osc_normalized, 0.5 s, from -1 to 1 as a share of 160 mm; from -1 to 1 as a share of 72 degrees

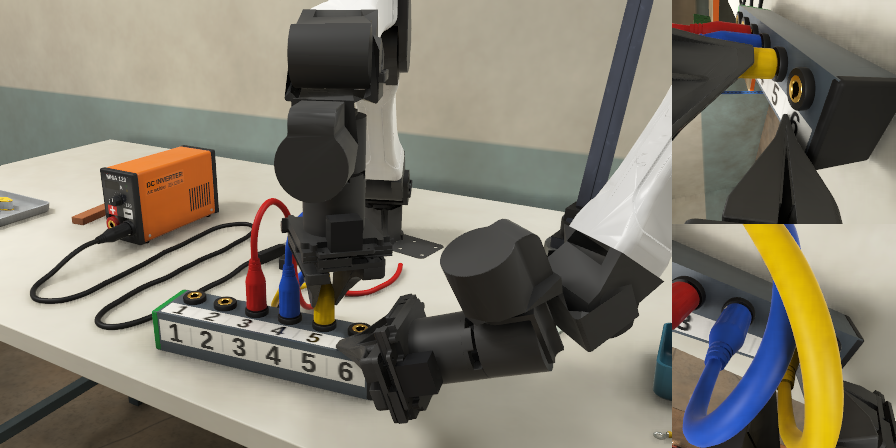R 408 -125 886, 1 0 -100, -80 60 0, 21. L 427 -77 856, 30 -88 -36, -10 35 -93, 0. Camera 851 261 1179, -72 -60 -34, -64 77 0

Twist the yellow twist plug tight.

[0.012, 0.013, 0.000, 0.010, -0.006, -0.475, 0.71, 0.000, 0.000, 0.000, 0.000, 0.000, 0.000, 1.00]
